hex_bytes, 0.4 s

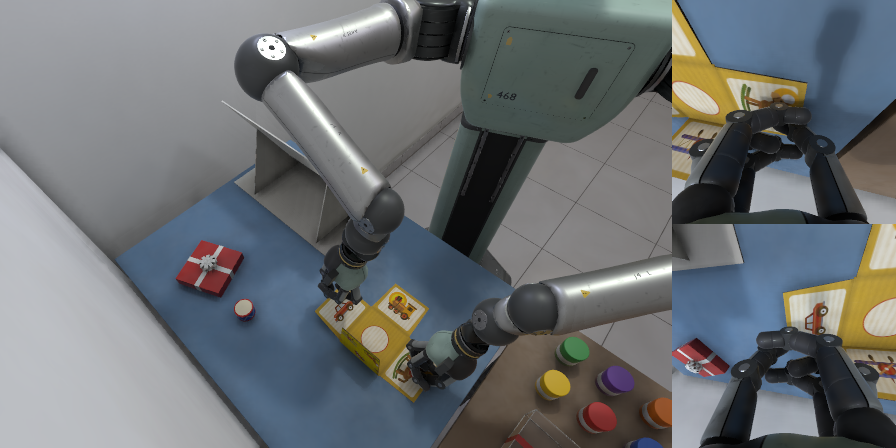R -28 750 378, -30 95 4, 68 24 -69, 0, tips 0 -2 146, 23 -15 122, 0 11 108, -23 -15 123. L 155 810 205, -40 91 -14, 67 19 -72, 0, tips 0 -4 142, 23 15 123, 0 -11 108, -23 15 123. Base. Camera 826, -2 81 59, 100 3 0

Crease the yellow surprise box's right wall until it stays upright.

867771AAE800800800FFF8008008008008008008008008008008008007FF7F4800800800800FFF800800800800800800800800800800800800800800800
